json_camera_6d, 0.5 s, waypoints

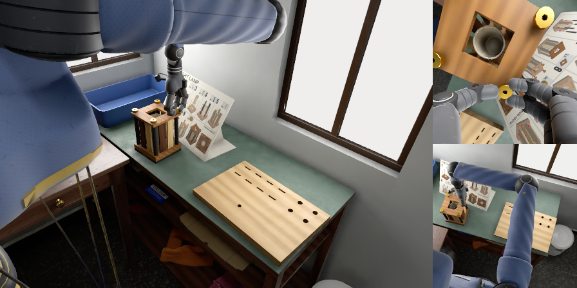R -172 -136 1343, -5 82 56, 33 -52 79, 13, tips 0 -21 159, 15 15 159, -15 15 159. Camera 1611, 5 -83 -56
{"arm": {"position": [-0.172, -0.136, 1.343], "rotation": [-0.943, -0.223, 0.246, 0.328, -0.520, 0.789], "gripper": 0.013, "thumb": [0.000, -0.021, 0.159], "index": [0.015, 0.015, 0.159], "middle": [-0.015, 0.015, 0.159]}}

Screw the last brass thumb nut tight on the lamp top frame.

{"arm": {"position": [-0.172, -0.138, 1.343], "rotation": [-0.927, -0.250, 0.279, 0.370, -0.506, 0.779], "gripper": 0.000, "thumb": [0.000, -0.018, 0.157], "index": [0.015, 0.013, 0.159], "middle": [-0.015, 0.013, 0.159]}}
